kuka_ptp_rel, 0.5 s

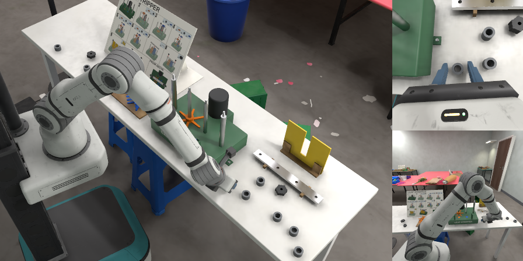R joints 56 40 105 54 41 60, 471 -396 24, 51 20 -84, 35 -94 -1, 46. Torso joints 431. Base. Camera -46 -1087 1252, 33 57 -75, 87 -49 1

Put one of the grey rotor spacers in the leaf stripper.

PTP_REL {A1 0.09, A2 0.01, A3 0.27, A4 0.87, A5 -0.23, A6 -1.10}
GRIP(16.7)
